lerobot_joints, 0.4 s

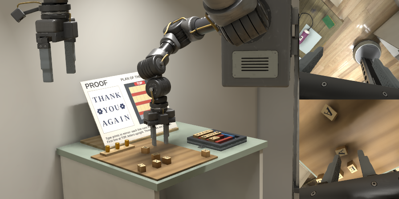R joints 76 36 -112 109 -64 -20 -149, 420 -253 76, 0 0 -100, -78 -63 0, 38. L joints -27 135 24 104 -68 35 131, 461 469 456, 0 0 -100, 0 -100 0, 110. Torso joints 906. Camera -31 1496 621, 26 -94 -21, -97 -26 -4
{"right_j1.pos": 76.1, "right_j2.pos": 36.4, "right_j3.pos": -112.2, "right_j4.pos": 109.3, "right_j5.pos": -64.1, "right_j6.pos": -20.5, "right_j7.pos": -148.7, "right_grip.pos": 34, "left_j1.pos": -27.2, "left_j2.pos": 134.6, "left_j3.pos": 24.0, "left_j4.pos": 104.0, "left_j5.pos": -68.2, "left_j6.pos": 34.5, "left_j7.pos": 130.9, "left_grip.pos": 100, "t1.pos": 905.7}

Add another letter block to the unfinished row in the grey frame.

{"right_j1.pos": 75.5, "right_j2.pos": 33.5, "right_j3.pos": -112.2, "right_j4.pos": 105.2, "right_j5.pos": -62.9, "right_j6.pos": -19.8, "right_j7.pos": -154.6, "right_grip.pos": 34, "left_j1.pos": -27.2, "left_j2.pos": 134.5, "left_j3.pos": 24.1, "left_j4.pos": 104.1, "left_j5.pos": -68.2, "left_j6.pos": 34.5, "left_j7.pos": 131.0, "left_grip.pos": 100, "t1.pos": 905.7}
